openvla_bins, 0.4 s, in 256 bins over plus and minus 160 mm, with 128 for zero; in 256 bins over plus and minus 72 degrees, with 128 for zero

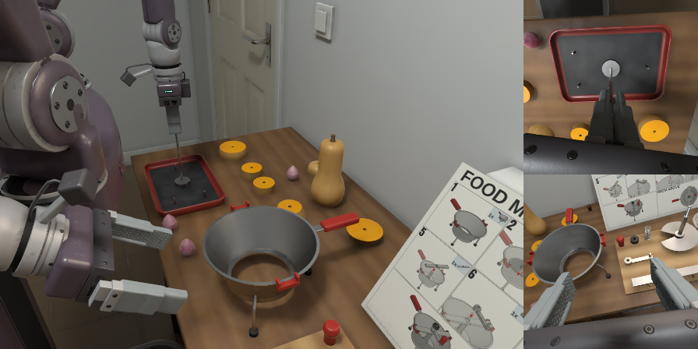R -115 110 470, 78 30 55, 34 53 -78, 94. L -209 -113 952, 1 85 52, -17 -52 84, 5. Base. Camera 574, 0 -85 -52

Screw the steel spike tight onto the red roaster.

128 128 128 128 128 128 255 129 128 128 130 200 172 1 128 128 128
